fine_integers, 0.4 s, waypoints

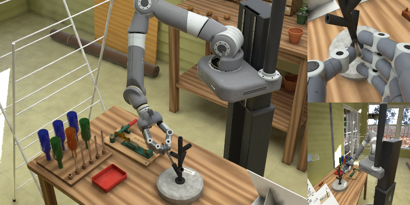R 421 144 166, -14 85 -51, 98 4 -19, 2, tips 0 -15 176, 30 7 177, 0 11 178, -30 7 177. Base. Camera 955 1439 1388, -29 -76 -58, -93 38 -3
42131,14409,16557,-15939,-14964,-6991,229,0,-1508,17608,3034,696,17693,0,1052,17798,-3034,706,17696,0,0,0

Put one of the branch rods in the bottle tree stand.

42120,14439,16551,-15957,-15006,-6951,785,0,-1857,17582,3034,996,17693,0,1440,17757,-3034,1006,17696,13,0,-7
